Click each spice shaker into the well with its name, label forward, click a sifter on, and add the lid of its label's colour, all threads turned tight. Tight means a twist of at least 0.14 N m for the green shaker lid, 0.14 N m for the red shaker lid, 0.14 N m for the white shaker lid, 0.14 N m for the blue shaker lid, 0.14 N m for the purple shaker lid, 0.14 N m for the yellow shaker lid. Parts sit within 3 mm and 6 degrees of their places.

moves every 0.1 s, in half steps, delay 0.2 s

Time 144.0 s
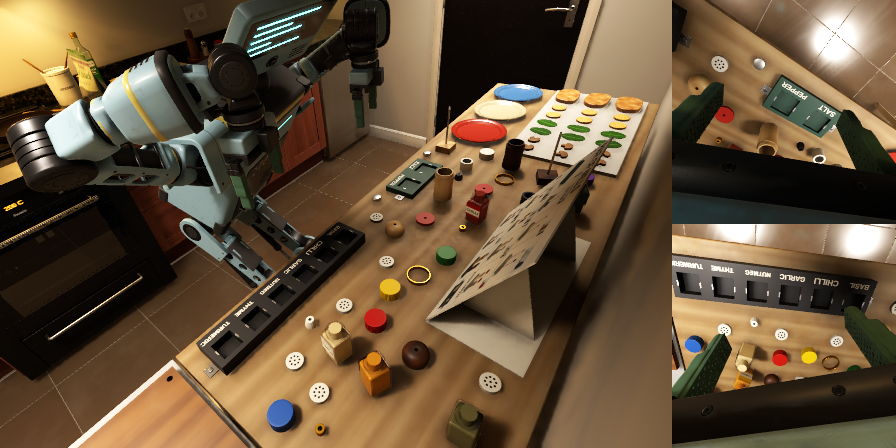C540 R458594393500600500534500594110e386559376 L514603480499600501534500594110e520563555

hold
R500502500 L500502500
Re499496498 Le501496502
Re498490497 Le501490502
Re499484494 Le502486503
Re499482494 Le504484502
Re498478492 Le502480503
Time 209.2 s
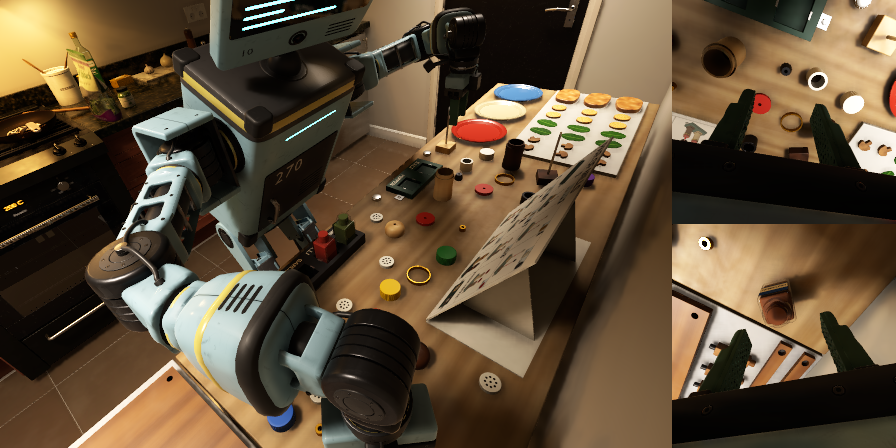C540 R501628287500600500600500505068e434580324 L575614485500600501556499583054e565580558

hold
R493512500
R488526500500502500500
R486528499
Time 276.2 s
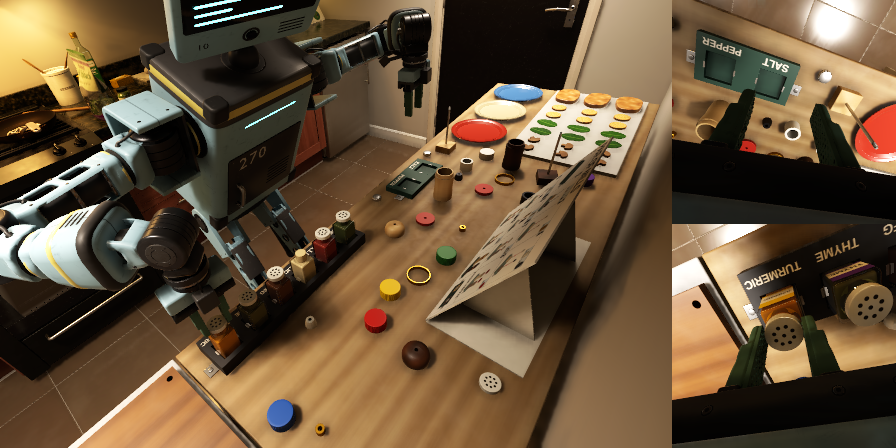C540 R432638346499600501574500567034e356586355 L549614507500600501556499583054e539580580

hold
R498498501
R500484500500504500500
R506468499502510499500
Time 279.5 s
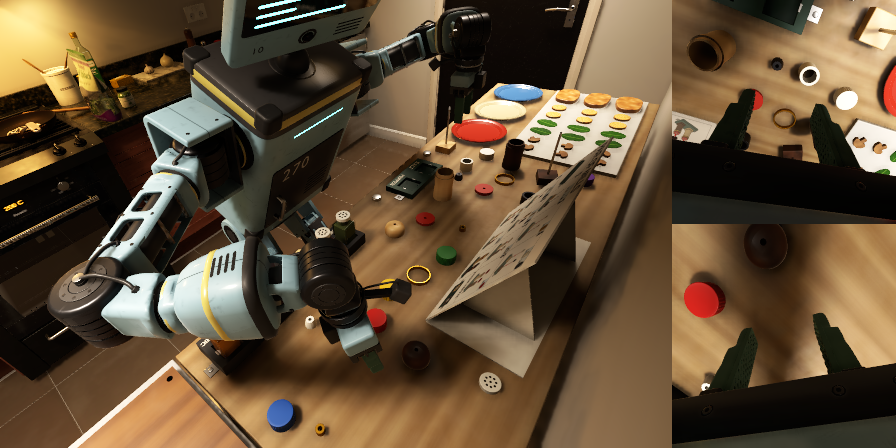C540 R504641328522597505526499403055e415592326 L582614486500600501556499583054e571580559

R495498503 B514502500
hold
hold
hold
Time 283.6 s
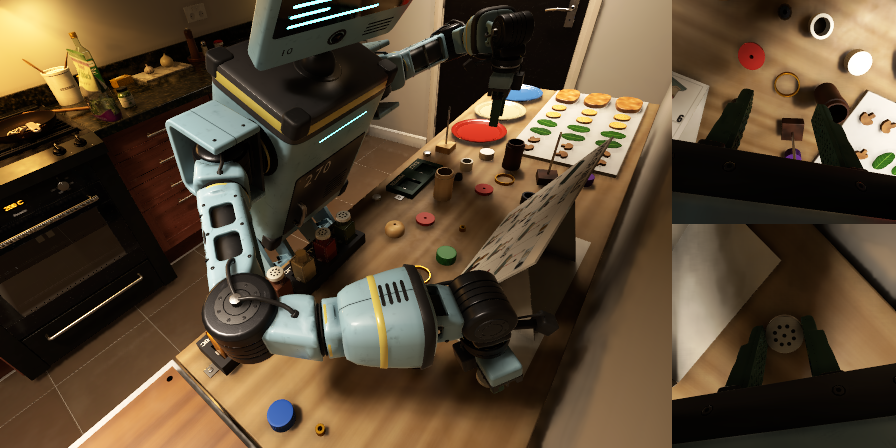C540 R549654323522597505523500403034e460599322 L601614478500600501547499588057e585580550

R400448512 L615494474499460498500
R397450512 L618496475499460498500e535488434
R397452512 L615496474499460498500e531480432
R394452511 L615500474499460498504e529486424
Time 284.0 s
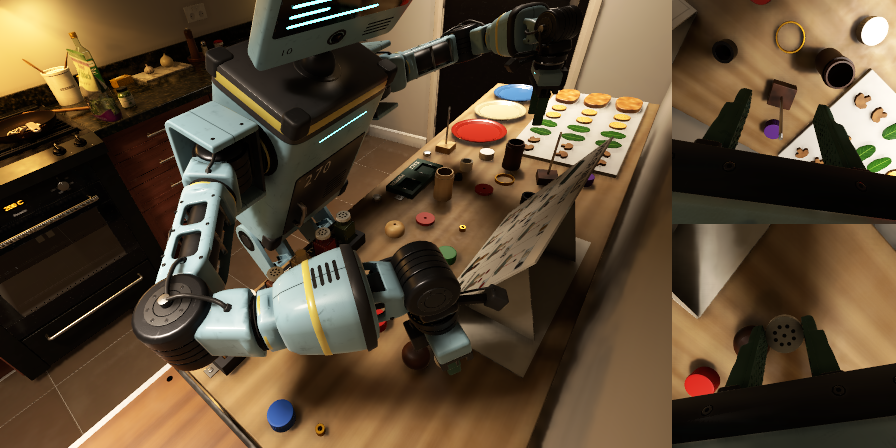C540 R530641326522597504523499403034e441594318 L625613472500600501521499598060e592579538

R395452513 L609516475499462498500e526494421
R397450512 L599536477499466498500
R397452512 L578560483499474498500
R397452512 L555580487501482497500
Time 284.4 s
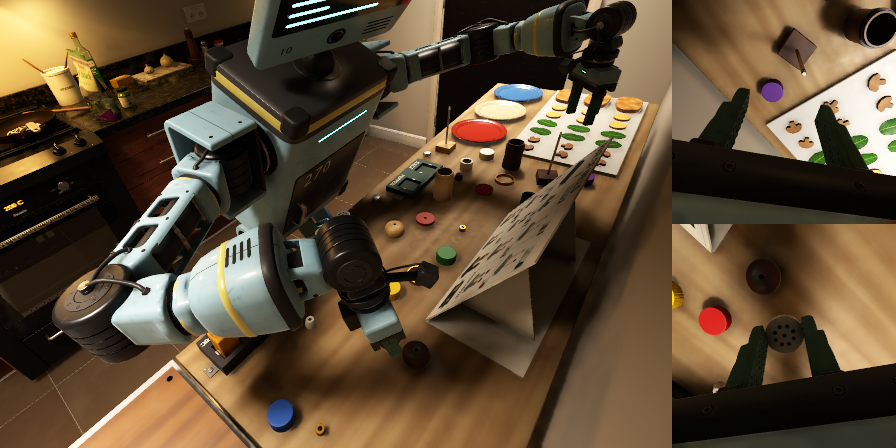C540 R507630328523597504523499403034e419588320 L649614467499600500492500600064e598576522

R406456511 L534592494501490497500
R416460509 L517594497499494498500
R436470506 L506594499
R458480504 L502588499
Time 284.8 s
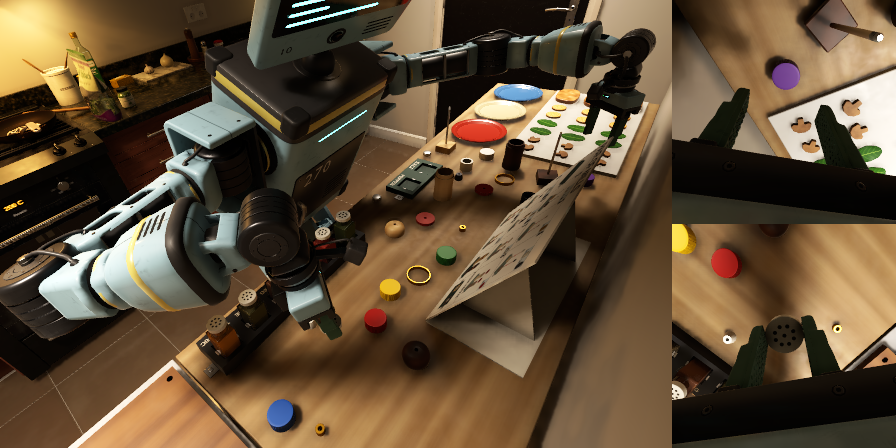C540 R485619331523597504523499403034e398584328 L662630464500600500477500597064e601582510

R479490501 L500570500
L500546500
L500524500
hold
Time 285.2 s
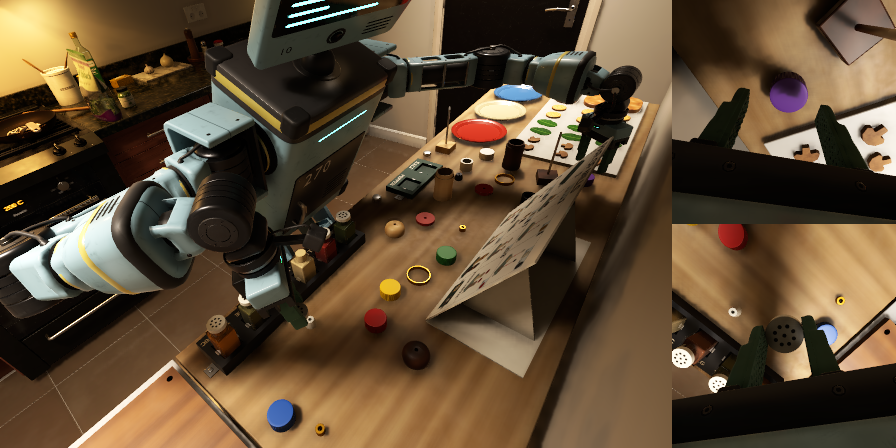C540 R475614332522597505524499403034e389582334 L662648464500600500476500597064e601589510

R500500500
hold
L501502502
L505516509
L508532514
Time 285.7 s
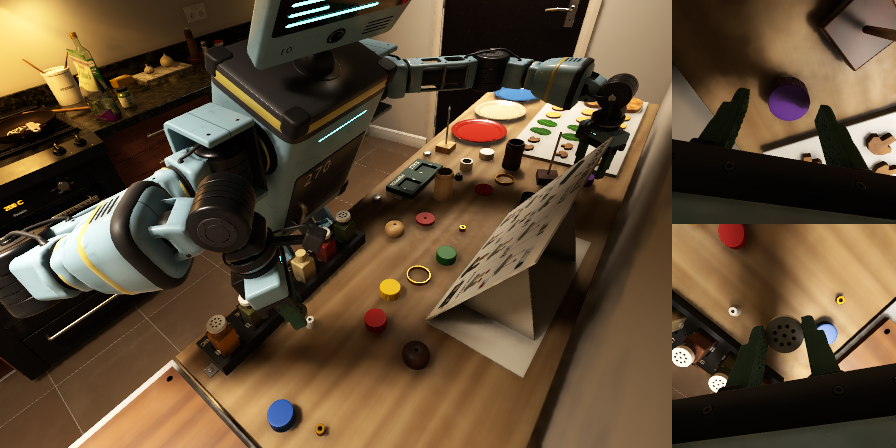C540 R475614332522597505524500403034e389582334 L662651464500600500476500597064e601591510

L506542510
L502540503
L500524500
hold
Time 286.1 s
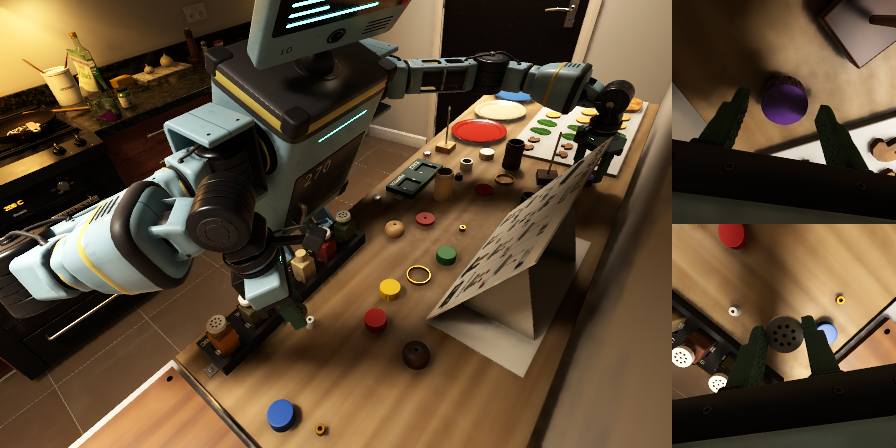C540 R475614332522597505524500403034e389582334 L663657466500600500476500597064e601593510

hold
L500500500500500500470
hold
hold
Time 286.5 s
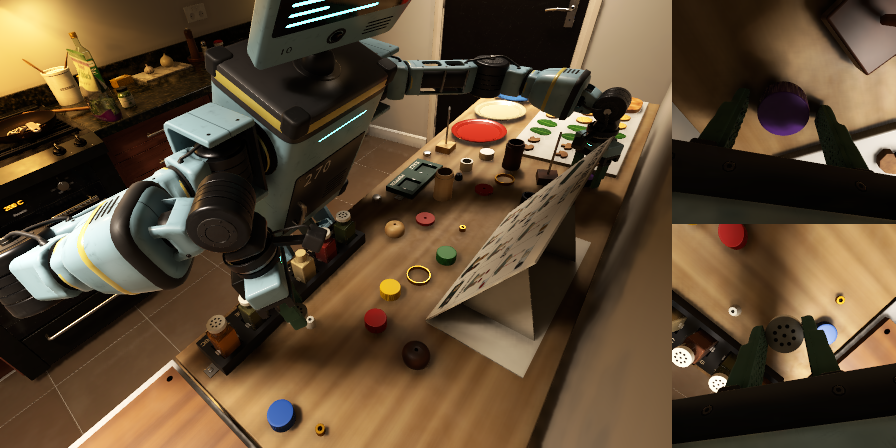C540 R475614332522597505524500403034e389582334 L663660466500600500476500597064e601595509

hold
hold
hold
R508500514498490501500 L500480500
R519502531495480503500 L500456500
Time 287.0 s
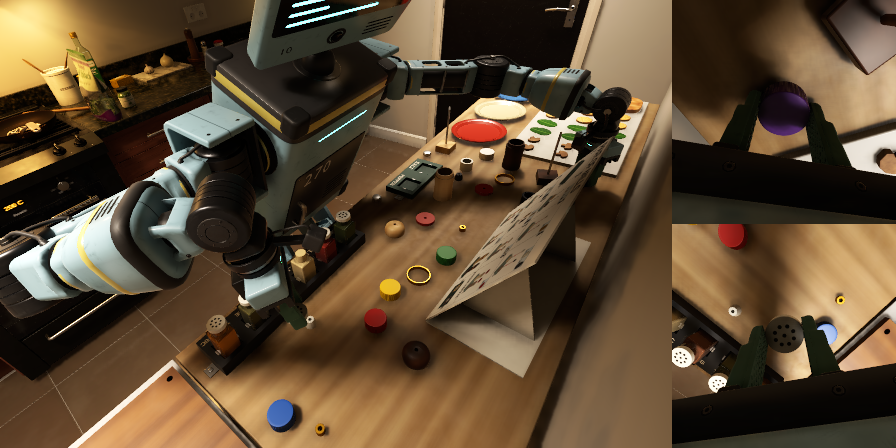C540 R475614332522597505524500403034e389582334 L663660466500600500476500597044e601595509

R530504549494466506500 L500430500
R541504564494454506500 L501412502
R553504583494442506500 L501398502
R557506594495436508500e620498450 L498396501
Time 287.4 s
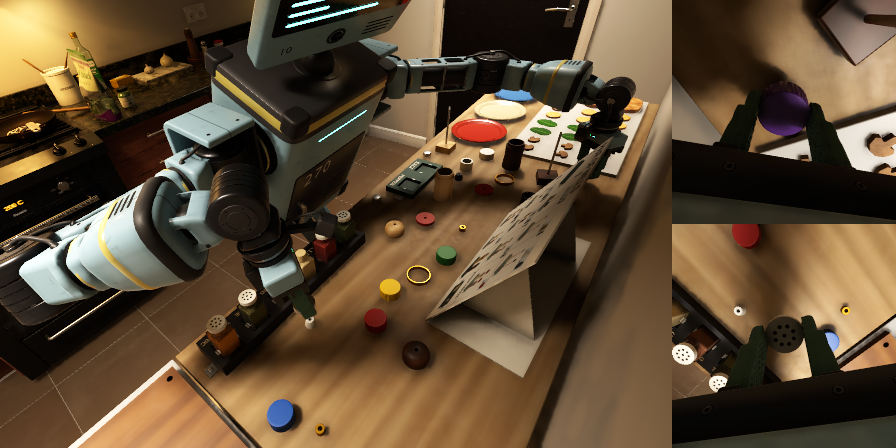C540 R479615338519598505538498407034e395582330 L663652466500600500476500597044e601591511

R561508599495432508500 L494396501e500452500
R562506598497430507500 L485396502
R562506598499430505500 L465402508
R563506600500428504500 L441414510
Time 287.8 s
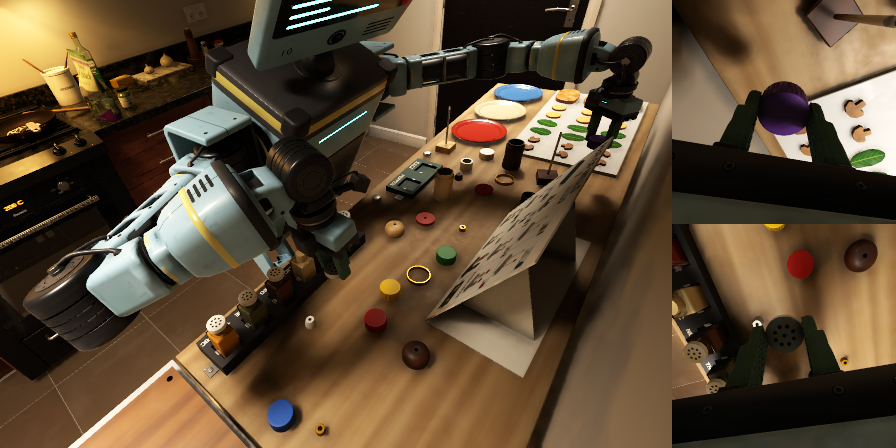C540 R492616358510599508576497435034e421582320 L663629466500600500476500597044e601582511

R563504600502430503500 L419438517
R564506601505430504500e652502534 L399460522501500502500
R563506600507430503500e641504547 L388482524
R563506600507430500500e633508560 L383494523
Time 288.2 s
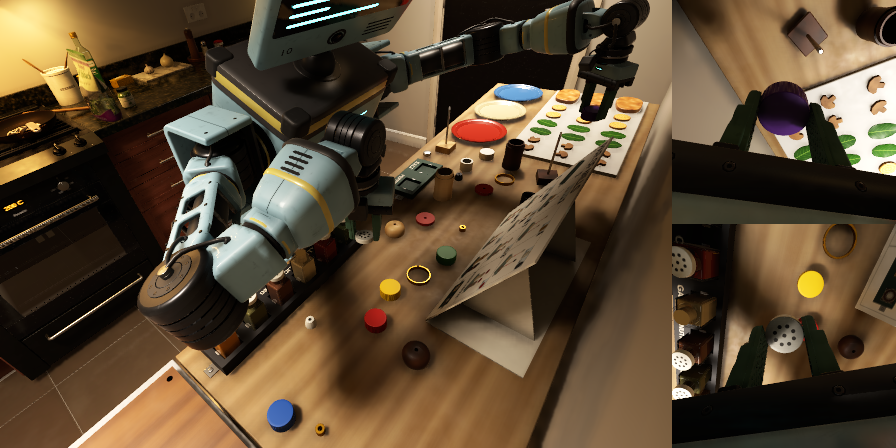C540 R507617380501599511599501484034e456583319 L651610468501600500476500597044e598575521

R564508597508432502500e621512567 L380500522
R562512593510436501500e605514572 L379500525
R552520581509444499500 L381502524
R542528566509454499500 L384506522
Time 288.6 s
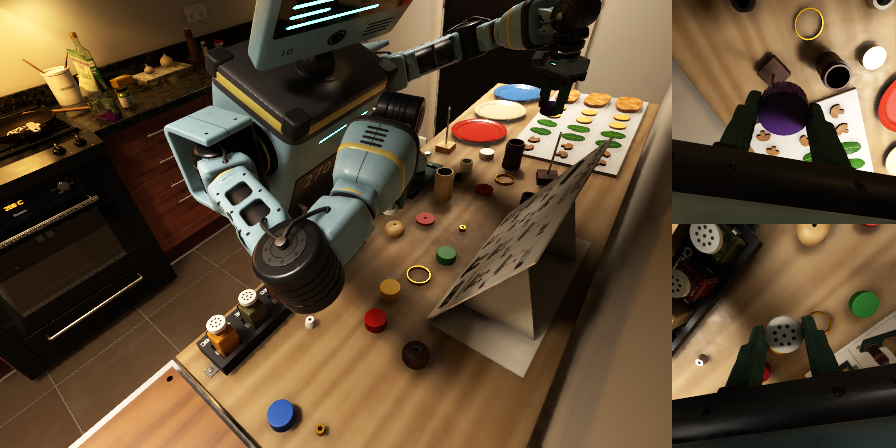C540 R521619401491599514593503536034e485585331 L627607473501600500476500597044e592577538

R528532542507470500500 L395516520
R513530520504486500500 L407526517
R504520507502496499500 L436532511
L467532504
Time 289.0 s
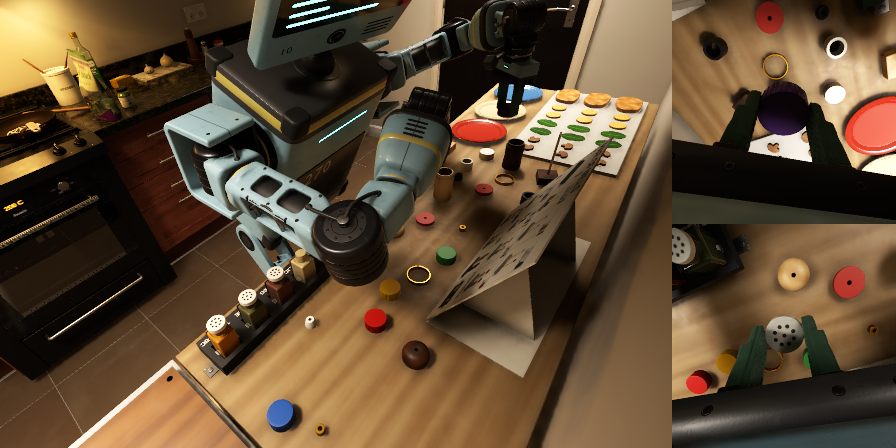C540 R531624416485597516575501566034e499590343 L602609478501600500476500597044e585579549

L487522501
hold
hold
hold
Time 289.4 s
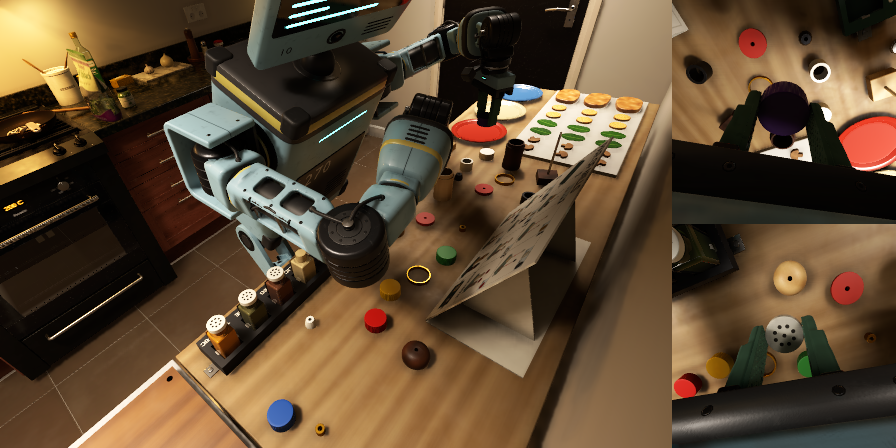C540 R531627417485597517574500567034e500591344 L593614480500600500476500597044e582581553

B499499500
B497496500
B495491500
B492486500
B489481500
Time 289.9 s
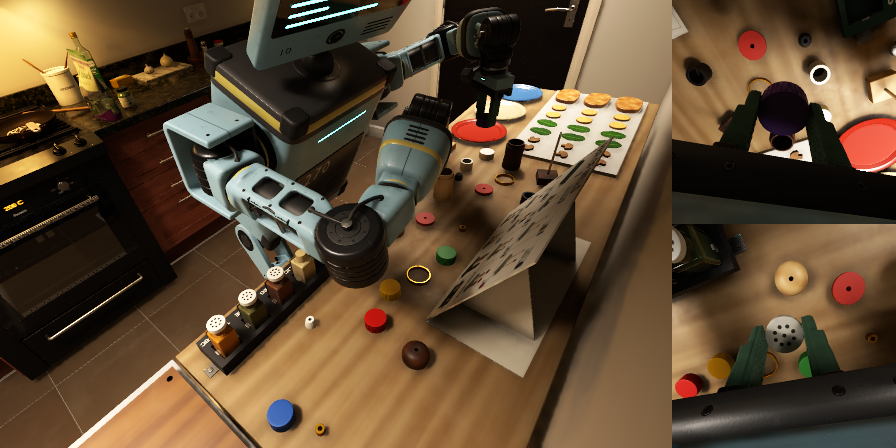C540 R530627416485597517574500567034e499591344 L592615480500600500476500597044e581581553

B487477500
B485473499
B483470499
B482468500
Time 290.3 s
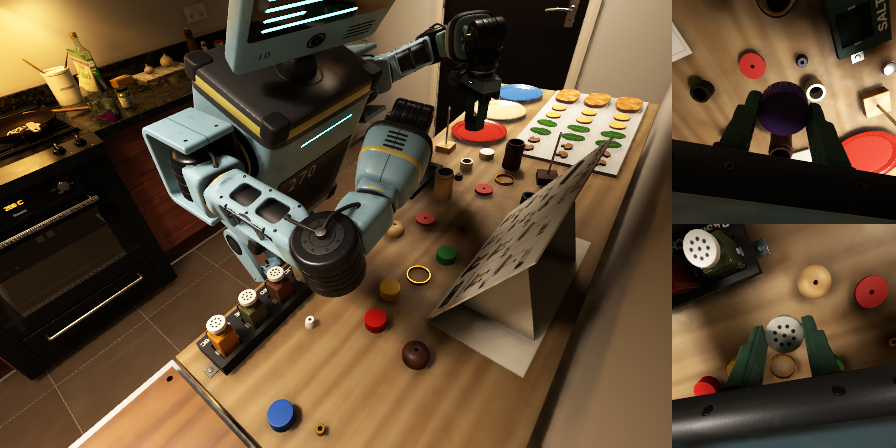C540 R521627413485597517574500567034e490591340 L583614476500600500476500597044e573581550

B481466500
B479464500
B478463500
B479464499
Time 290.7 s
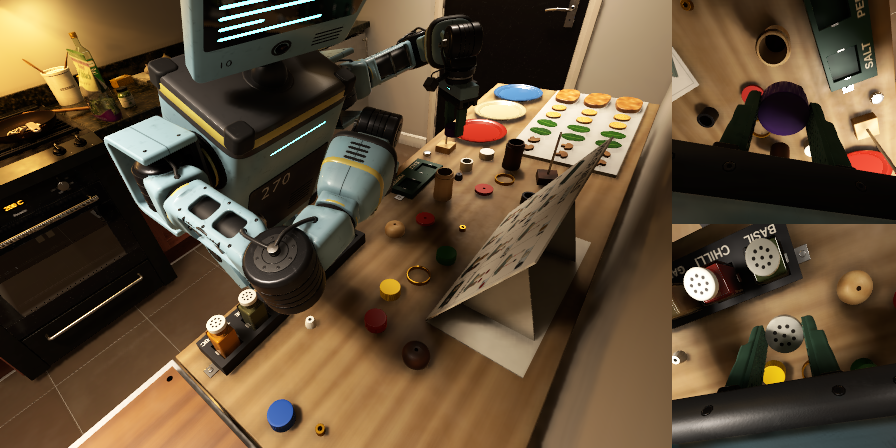C540 R505627406485597517574500567034e476591334 L567615470500600500476500597044e558581544

B480464499
B480465500
B481466500
B482469500
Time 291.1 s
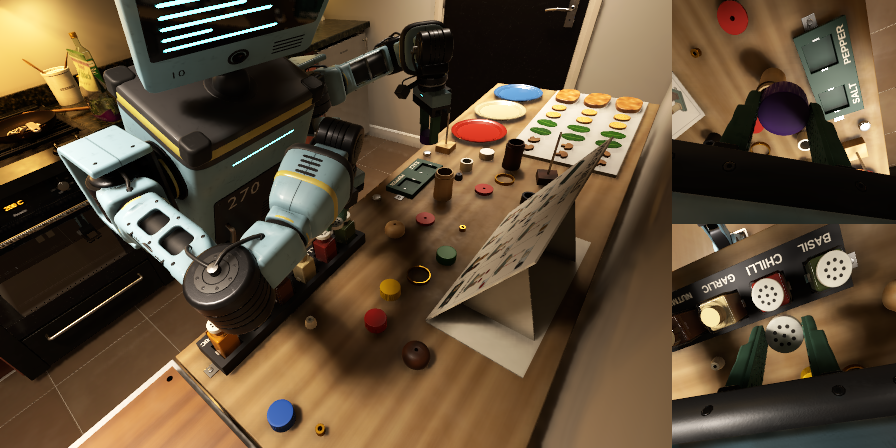C540 R488627400485597517574500567034e458591328 L550614463500600500476500597044e541581537

B484472500
B486475500
B488480499
B491484499
